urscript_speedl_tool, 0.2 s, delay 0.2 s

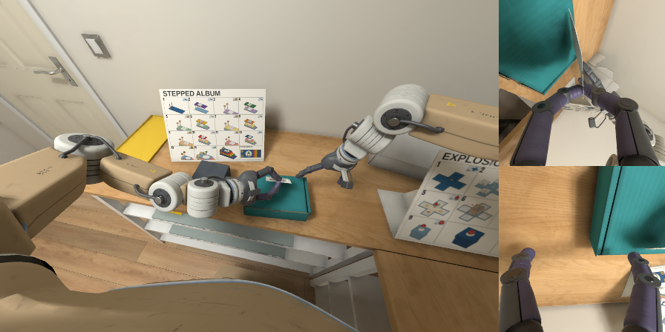R 244 470 334, -11 98 19, -99 -13 8, 126, tips 0 -74 146, 0 74 147. L 85 417 283, 79 42 45, 5 -78 63, 0, tips 0 9 145, 0 -4 144. Base. Head 12 50. Camera 574, 0 77 64, 100 0 0

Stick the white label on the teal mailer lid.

speedl(in_tool([0.001, 0.002, -0.001, 0.00, 0.00, 0.00]), a=5) # right
rq_move(0) # right
set_thumb([0.000, 0.000, 0.000]) # right
set_index([0.000, 0.000, 0.000]) # right
speedl(in_tool([0.029, -0.107, 0.019, 0.00, 0.00, 0.00]), a=5) # left
rq_move(255) # left
set_thumb([0.000, 0.000, 0.000]) # left
set_index([0.000, 0.000, 0.000]) # left
set_base([0.000, 0.000, 0.00])
set_head([0.00, 0.00])
